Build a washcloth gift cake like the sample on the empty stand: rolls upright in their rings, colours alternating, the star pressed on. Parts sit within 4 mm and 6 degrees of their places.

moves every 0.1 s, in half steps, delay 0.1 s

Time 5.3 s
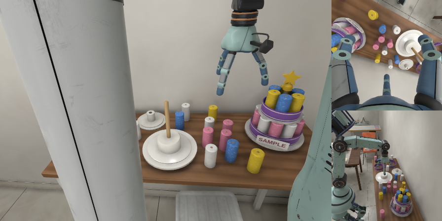C533 R548554373500600500403500522142t500418647i571541647m429541647e545483286

hold
B500501500
B500504501
B499508502
B498512503
B498516503
B498520504
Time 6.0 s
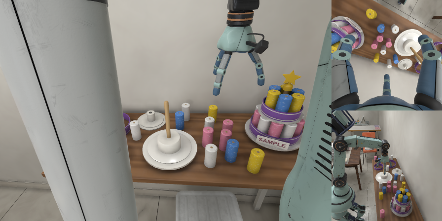C533 R545555373500600500402500522142t500418647i571541647m429541647e541483287

B497523505
B497526506
B496529507
B496531507
B496533507
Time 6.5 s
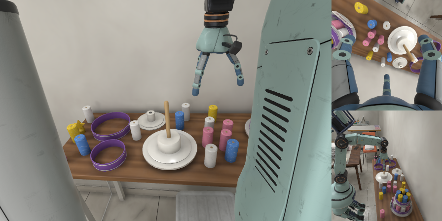C533 R530555375500600500402500520142t500418647i571541647m429541647e528483288

B496535508
B496536509
B495538509
B495539508
B495539508
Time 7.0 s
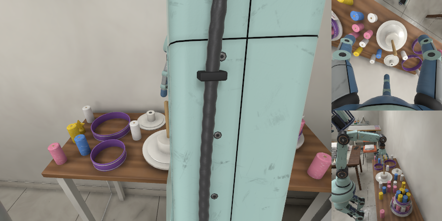C533 R507555376500600500401500517142t500418647i571541647m429541647e508483290

B495538509
B495537509
B496536508
B496534508
B496533508
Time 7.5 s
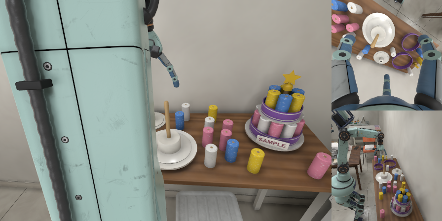C533 R483554377500600500401500514142t500418647i571541647m429541647e487483291

B496531507
B497528506
B497525505
B497522505
B498519504
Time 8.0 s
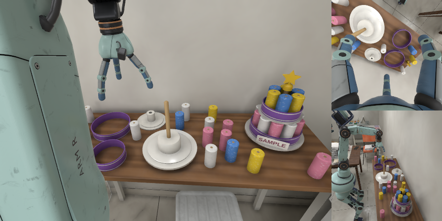C533 R464555377500600500401500511142t500418647i571541647m429541647e470483291

B498515504
B499511503
B499507502
hold
hold
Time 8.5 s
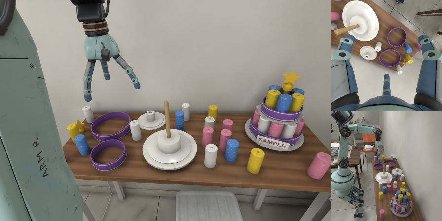C533 R455555377500600500400500510142t500418647i571541647m429541647e463483291

hold
hold
hold
R496512507500504500500t500503500i498499500m502499500
R495524514502508501500t500506502i492496503m508496503
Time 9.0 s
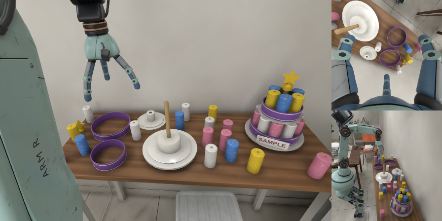C533 R455555377500600500400500510142t500418647i571541647m429541647e463483291

R494528516502510501500t500504500i496498500m504498500
R494528516502510501500t500505501i493496502m507496502
R492528517503510503500t500514503i482489504m518489504
R492528517503510503500t500502499i499499498m501499498
R494528516502510501500t500499498i503502497m497502497
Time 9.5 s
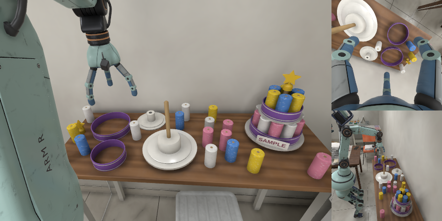C533 R453562381499600502402498518125t500428649i560535650m440535650e462484295

R494528516500508502500t500497497i506504496m494504496
R494528516500508502500t500502499i500500498m500500498
R494528516503510503500t500506500i497498500m503498500
R492528517503510503500t500507500i496497500m504497500
R492528517502510501500t500505500i496497500m504497500
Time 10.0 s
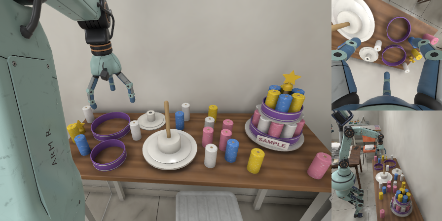C533 R451569386497600504404496527122t500431647i560535647m440535647e462486299

R492528517502510501500t500502500i496498500m504498500
R494530516503510503500t500506500i496498500m504498500
R493530514503508503500t500502500i496498500m504498500
R494528516502508501500t500507500i496498500m504498500
R494528516500510502500t500501500i496498500m504498500
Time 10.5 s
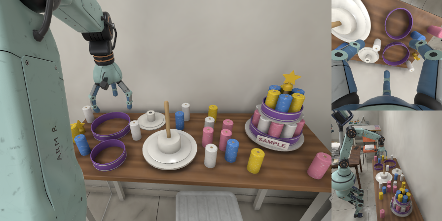C533 R449577390495600506407493535108t500439647i554531647m446531647e461488304

R494528516501510504500t500507500i496498500m504498500
R494528516503510503500t500507500i496497500m504497500
R494528516502510501500t500507500i496497500m504497500
R492528517502510501500t500506500i496497500m504497500
R492528517501508504500t500504500i495498500m505498500
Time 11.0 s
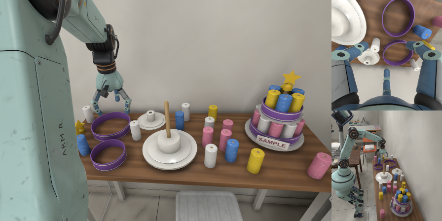C533 R447585395493599508410491544093t500447647i548528647m452527647e460490310

R492528517501508504500t500505500i495498500m505498500
R494528516503510503500t500504500i495498500m505498500
R494530516503510503500t500504500i496497500m504497500
R494528516500510502500t500505500i496497500m504497500
R492528517500510502500t500505500i496497500m504497500
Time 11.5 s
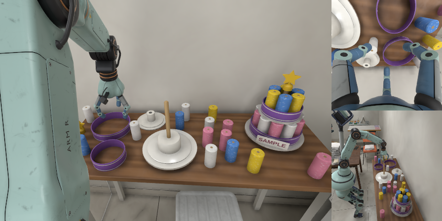C533 R445593399491599510415487551079t500454647i541524647m458524647e460493315

R492528517503508503500t500505500i496498500m504498500
R494530516503508503500t500505500i496498500m504498500
R494528516501510504500t500505500i496498500m504498500
R494528516500510502500t500505500i496498500m504498500
R494528516500510502500t500505500i491495500m509495500
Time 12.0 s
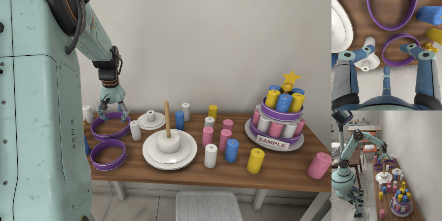C533 R443601404489599511420485558065t500462647i536521647m464521647e459497321

R492528517501510504500t500505500i496497500m504498500
R492528517503510503500t500505500i496497500m504497500
R493530514503508503500t500505500i496497500m504497500
R493530512501508504500t500505500i495498500
R495530512501510504500t500505500i495498500m505498500
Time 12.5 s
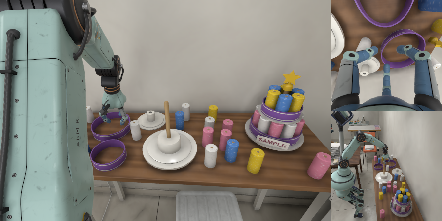C533 R441609408488598513426482565049t500470647i529516647m471516647e458501327

R496530509501510504500t500505500i495498500m505498500
R500530506501508504500t500504500i496497500m505498500
R500528502500508502500i496497500m504497500
R500516500t500506498i493496497m507496497
Rt500512495i486492493m514492493
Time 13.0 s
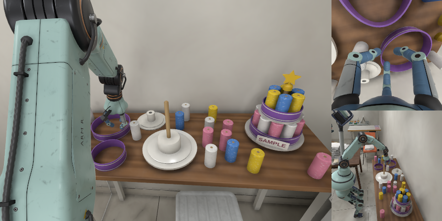C533 R440617410486598515433480571034t500477647i522513647m478513647e458505331

R500500500t500499500i500500501m501500500
Ri504502503
R499502502t500494502i506503503
R498516507t500498501i502501501m498501502
R496532509t500502501i498499501m502499501
